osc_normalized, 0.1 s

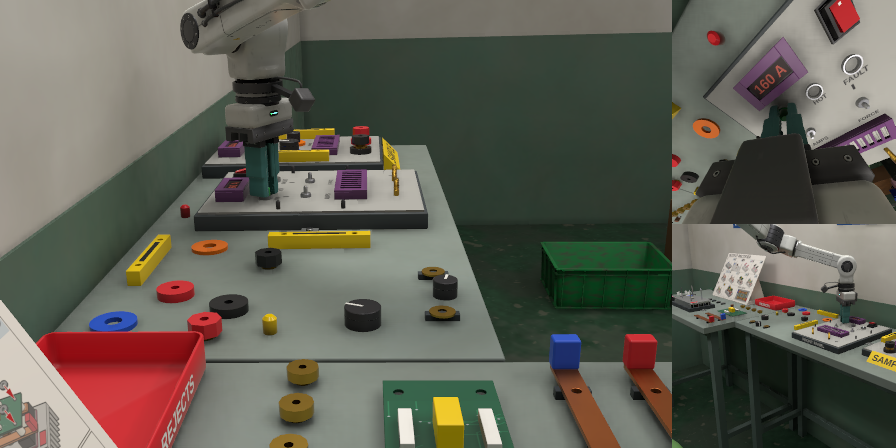R 810 -209 44, 0 0 -100, -56 -83 0, 12. Base. Camera 734 823 310, -3 -95 -30, -100 3 -3

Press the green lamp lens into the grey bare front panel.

[0.004, -0.003, 0.025, -0.004, 0.005, -0.001, 0.42, 0.000, 0.000, 0.000]
